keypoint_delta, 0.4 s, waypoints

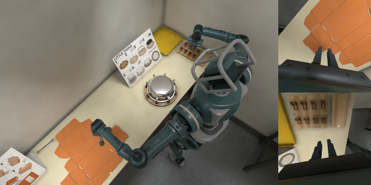R 361 1219 1052, 0 100 0, 87 0 -50, 18. L -297 1219 350, 1 100 -1, -100 1 5, 18. Base. Camera 1381, -6 88 48, 100 6 0

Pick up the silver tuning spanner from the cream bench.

R500500500 L500500500 B487522485
